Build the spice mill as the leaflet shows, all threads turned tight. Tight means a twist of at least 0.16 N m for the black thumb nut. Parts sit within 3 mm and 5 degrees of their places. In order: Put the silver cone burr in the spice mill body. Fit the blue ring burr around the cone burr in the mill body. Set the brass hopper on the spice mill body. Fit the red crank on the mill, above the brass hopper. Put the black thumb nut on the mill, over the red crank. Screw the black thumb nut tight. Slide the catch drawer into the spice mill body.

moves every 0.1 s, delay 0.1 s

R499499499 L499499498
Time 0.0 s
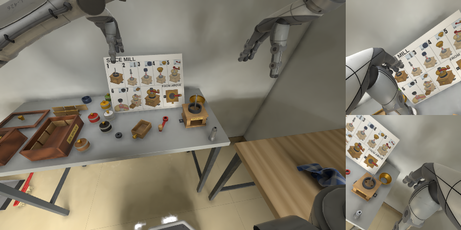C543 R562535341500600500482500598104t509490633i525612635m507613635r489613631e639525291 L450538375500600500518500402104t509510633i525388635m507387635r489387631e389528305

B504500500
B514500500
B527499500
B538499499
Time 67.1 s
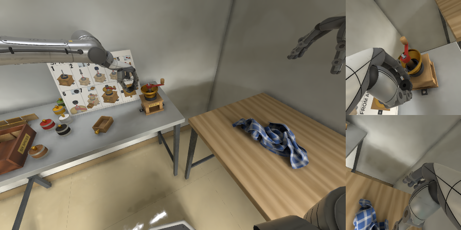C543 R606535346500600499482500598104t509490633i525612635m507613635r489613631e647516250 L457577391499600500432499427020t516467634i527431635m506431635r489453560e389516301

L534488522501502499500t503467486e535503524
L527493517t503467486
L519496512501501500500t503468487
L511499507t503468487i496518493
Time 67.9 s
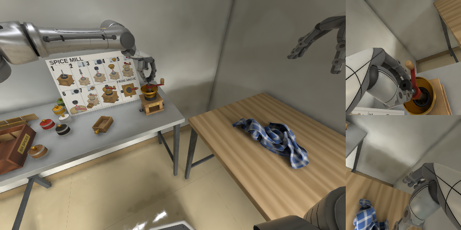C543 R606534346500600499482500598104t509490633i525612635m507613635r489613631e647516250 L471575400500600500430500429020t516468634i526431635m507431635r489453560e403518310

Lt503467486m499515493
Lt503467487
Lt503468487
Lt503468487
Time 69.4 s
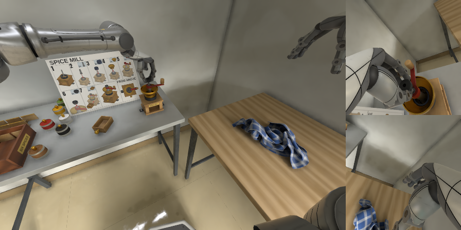C543 R606534346500600499482500598104t509490633i525612635m507613635r489613631e647516250 L470575400500600500430501429020t516467634i527432636m506431635r489453560e402518310

L499504498t502468487i495519493m500515494
L499505498t502468487m500514494
L500505499t502469487
L500503499500500501500t502468487
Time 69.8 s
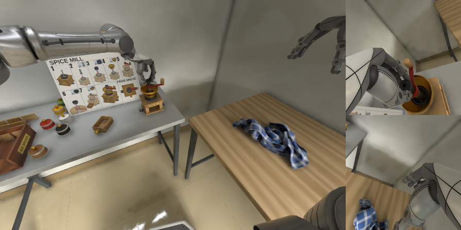C543 R606534346500600499482500598104t509490633i525612635m507613635r489613631e647516250 L470578400501600500430501429020t516468634i526431636m506431635r489453560e402520310

L500501499t502468487
L500499499t502467487
Lt502467487
Lt502467487
Lt502467487
L500499499500501500500t502464485i497521492m500515493
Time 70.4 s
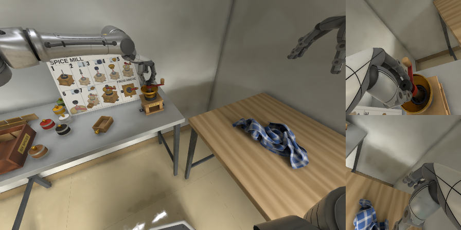C543 R606534346500600500482500598104t509490633i525612635m507613635r489613631e647516250 L470578400500600500430500429020t516468634i526431636m506432635r489453560e402520310

L500499499500507500500t502463483m500516492
L500499499500515500500t502462483i497521491
L500499499500525500500t502462483
L500499499500532500500t501470489i497516494m500512495e519525515
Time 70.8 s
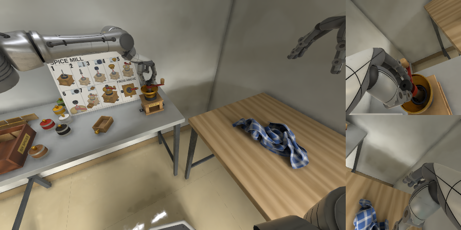C543 R606534346500600500482500598104t509490633i525612635m507613635r489613631e647516250 L470578400500600500417500445020t515468634i527432635m507432634r489453560e403525312

L500500498500529499500t500489498i498505499m500504499
L500500498500521499500t500500499i499499500m499500500
L500500498500511500500t500500499m499499500
L499500498500503500500i500499500
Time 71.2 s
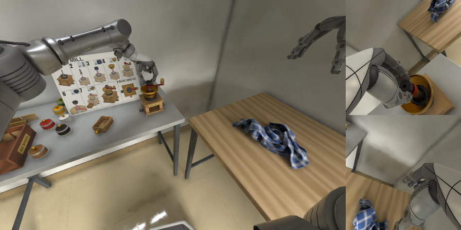C543 R606535346500600499482500598104t509490633i525612635m507613635r489613631e647516250 L470578400500600500404500473024t515471634i527431635m506431635r489453560e409531316

L499499498500493500500t500499500i500499500m500499500
L499499499500484500500t500501500i500497500m501497500e490490494
L499499499500471500500t499505500i500493500m501492500r500501503
L499499498500461500500t499505500i499494500m501493500r500503506
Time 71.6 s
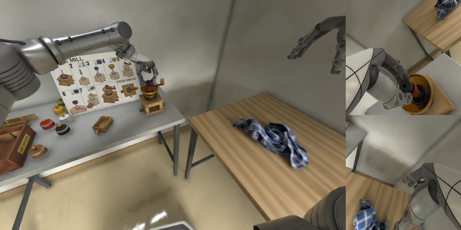C543 R606535346500600499482500598104t509490633i525612635m507613635r489613631e647516250 L470579400500600500413500452030t515473634i527427635m507427635r489453561e405527313

L499498497500456500500t500503500i499497500m500497500r500503507e495460485
L500498498501455500500t500500501r500502507
L500498498501455500500t500499500
L500499498501454500500r500500503
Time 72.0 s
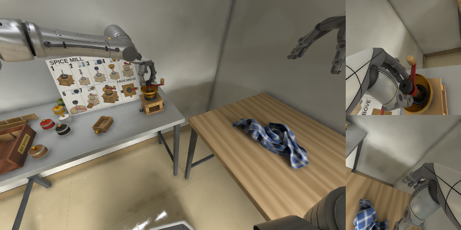C543 R606534346500600499482500598104t509490633i525612635m507613635r489613631e647516250 L470578400500600499460499409035t514475634i526424635m507424635r489457570e406510308

L499500499501453500500
L499499500501452500500e537486507
L500499499501451501500
L500498499500450501500
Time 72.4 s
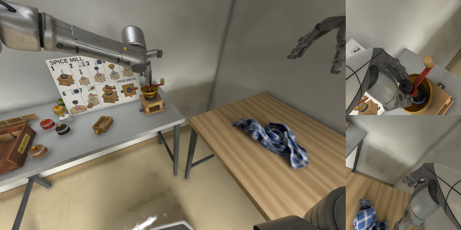C543 R606534346500600499482501598104t509490633i525612635m507613635r489613631e647516250 L470579400501600500528499404035t514475634i526424635m507424635r489457571e419503309

L499498499500451501500e554501512
L499498499500453501500
L500498498500462502500t501496500i500504500m500503500
L500499498500473502500t501493500i500507500m500507500
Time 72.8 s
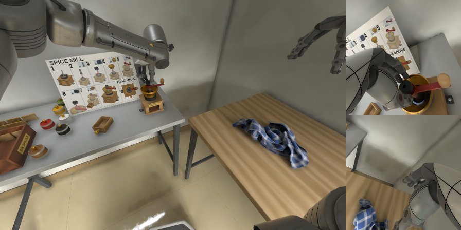C543 R606535346500600499482500598104t509490633i525612635m507613635r489613631e646516250 L470578400501600500581499441033t515474634i526425635m507424635r489457571e437505313

L500499498500485501500t502490500i500510500m500509500
Lt500501500i500505500m500504500
L499499498500504501500t500498499i500502499m500500499
L499500498500513501500t502481494i498508497m500507497r500500498
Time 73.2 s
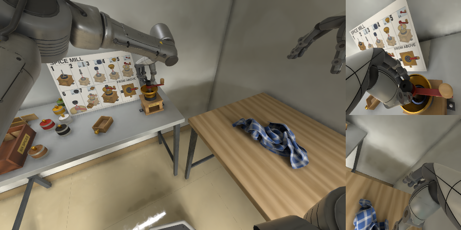C543 R606534346500600499482500598104t509490633i525612635m507613635r489613631e646516250 L470579400499600500585501448024t515470634i526430635m507430635r489457571e441507314

L499499499500525500500t504467488i497515495m499514494r500500497e478492495
L498498499500537499500t503470489m499513495r500500497
L498498499500545499500t503469487i498516494m499513494r500500497
L498499499500548499500t504465485i498518493m500515493r500500497e453500491
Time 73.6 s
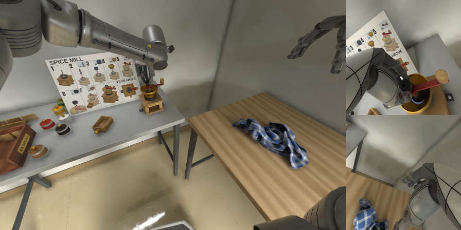C543 R606534346500600500482500598104t509490633i525612635m507613635r489613631e646516250 L470579400499600500553500415020t516468634i525431635m506431634r489456567e427503311

L499499499500549499500t504463484i497519493m500516493r500500497
L499498499500549499500t504463484r500499497
L499498499500549499500t504463484r500499497e465515495
L499498499501548499500t504463483r500499497
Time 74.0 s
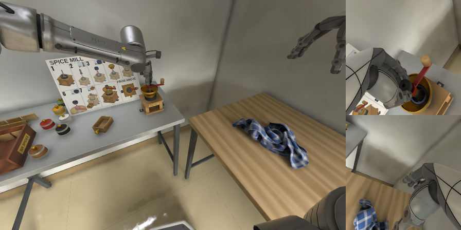C543 R606534346500600500482500598104t509490633i525612635m507613635r489613631e647516250 L470579399499600499476499403020t516468634i525431635m506431634r489455563e410506308

L499498499501547499500t504463484
L500498500500546499500t504463484r500499498e480552511
L499498500500545499500t503464484
L498499500500545498500t503463483r500498499
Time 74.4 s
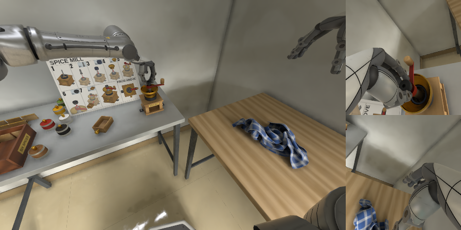C543 R606534346500600500482500598104t509490633i525612635m507613635r489613631e647516250 L471579400499600500426499432020t516468634i525431635m506432634r489454561e402523311

L499499499500541499500t501478493i499511497m500509497r500499500
L500498499500530499500t500498500i500501500m500501500r500501501
L500499499499518499500t500501500i499500500m500500499
L500499499499508500500i499500500m500499500
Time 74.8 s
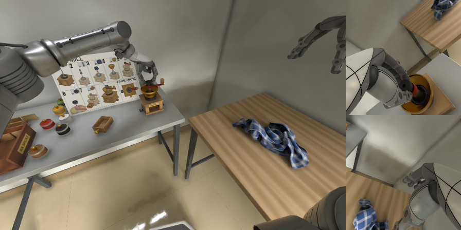C543 R606534346500600499482500598104t509490633i525612635m507613635r489613631e647516250 L470579400500600500404500471023t515470634i525430636m506431635r489455561e408532316

L499499499500499500500t500500499i500499500m500499500
L499499498500490500500m500499500
L499499498500479500500t500503500i500495500m500496500
L499498499500467500500t499506500i500493499m500494500r500501504e482478487
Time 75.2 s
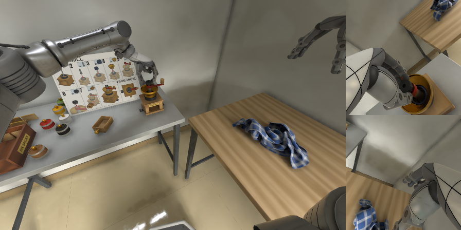C543 R606534346500600499482500598104t509490633i525612635m507613635r489613631e647516250 L470579400500600500409500458027t515472634i525428636m506429635r489455561e405531314

L499498498500458500500t499504500i500495499r500501506
L499499497500454500500t500501500i500499500m501498501r500501506
L500499498501453500500r500501506
L500499498501452500500
